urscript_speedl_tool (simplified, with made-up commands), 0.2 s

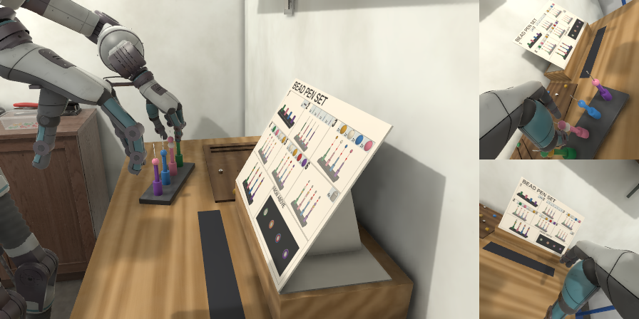R -226 193 499, 0 100 0, 100 0 -1, 119, tips 21 -14 152, 30 130 154, 6 130 155. L -213 335 1054, 10 98 19, -89 0 46, 17, tips 21 -31 153, 23 -84 155, 9 -54 89. Base. Camera 482, 0 37 93, 100 1 0

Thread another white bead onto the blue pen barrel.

right: speedl(in_tool([0.000, 0.000, 0.000, 0.00, 0.00, 0.00]), a=5)
right: rq_move(0)
right: set_thumb([0.000, 0.000, 0.000])
right: set_index([0.000, 0.000, 0.000])
right: set_middle([0.000, 0.000, 0.000])
left: speedl(in_tool([-0.002, -0.001, -0.011, 0.00, 0.00, 0.00]), a=5)
left: rq_move(218)
left: set_thumb([0.000, 0.000, 0.000])
left: set_index([0.000, 0.000, 0.000])
left: set_middle([0.000, 0.003, 0.003])
set_base([0.000, 0.000, 0.00])
